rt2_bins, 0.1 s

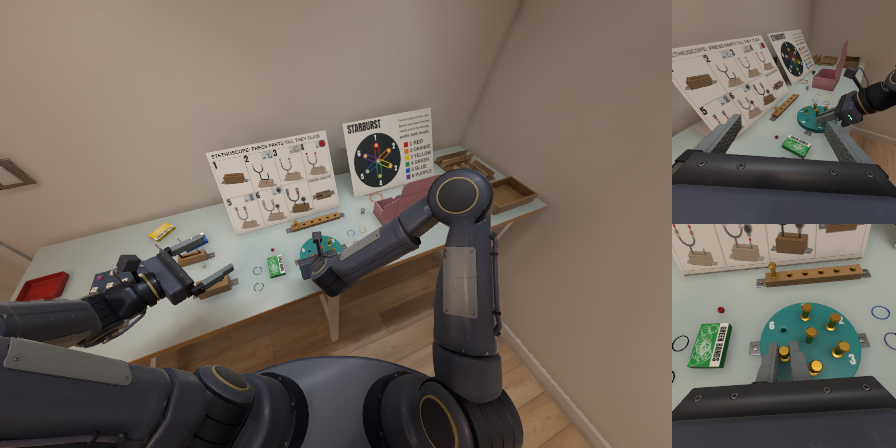R 463 73 43, 69 27 -67, 37 -93 0, 14. L 367 300 203, 77 -59 -24, -63 -77 -12, 110. Base. Camera 50 1 673, 66 0 -75, -1 -100 0

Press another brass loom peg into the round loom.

0 128 128 128 129 128 128 188 128 128 128 128 128 128 0 128 128 128
